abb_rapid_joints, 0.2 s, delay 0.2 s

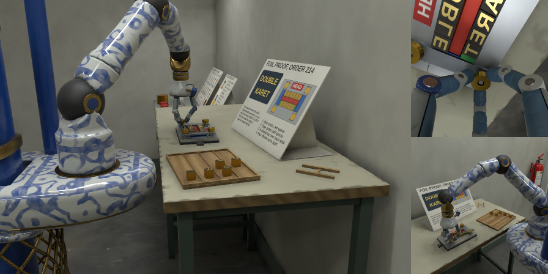R joints -38 42 31 85 -23 60 -102, 337 448 51, 0 -1 -100, -100 7 0, 20, tips 0 -16 146, 17 9 146, -16 10 146. Torso joints 506. Base. Camera 236 -938 359, 13 96 -26, 99 -14 -2
MoveAbsJ [-38.3,41.9,30.7,84.6,-23.1,60.3,-101.6], vmax, fine, tool0;
g_MoveTo 20.0;
Set_thumb [0.0,-15.9,146.1];
Set_index [17.2,8.7,145.9];
Set_middle [-16.0,10.1,146.2];
Set_torso [506.4];
Set_base [0.0,0.0,0.0];

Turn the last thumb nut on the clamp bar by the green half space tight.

MoveAbsJ [-46.4,39.4,18.0,84.7,-13.4,58.2,-52.5], vmax, fine, tool0;
g_MoveTo 4.4;
Set_thumb [0.0,-5.8,141.2];
Set_index [2.6,2.9,138.9];
Set_middle [-2.9,1.6,139.0];
Set_base [-0.1,0.1,0.0];
